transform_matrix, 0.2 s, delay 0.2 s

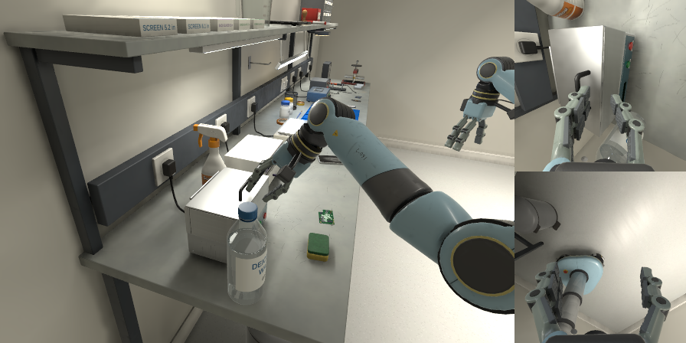R 517 -241 969, 0 0 -100, 0 -100 0, 104. L 534 465 956, 41 40 -82, -59 -57 -57, 32. Camera 28 723 1308, 79 -39 -47, -42 -91 4
right matrix: 1.000 0.000 0.000 0.517 0.000 -1.000 0.000 -0.241 0.000 0.000 -1.000 0.969; gripper: 0.104
left matrix: 0.697 -0.588 0.411 0.534 -0.717 -0.571 0.399 0.465 0.000 -0.572 -0.820 0.956; gripper: 0.032

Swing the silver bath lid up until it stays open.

right matrix: 1.000 0.000 0.001 0.516 0.000 -1.000 0.000 -0.241 0.001 0.000 -1.000 0.969
left matrix: 0.695 -0.584 0.418 0.548 -0.719 -0.568 0.401 0.477 0.003 -0.580 -0.815 0.960
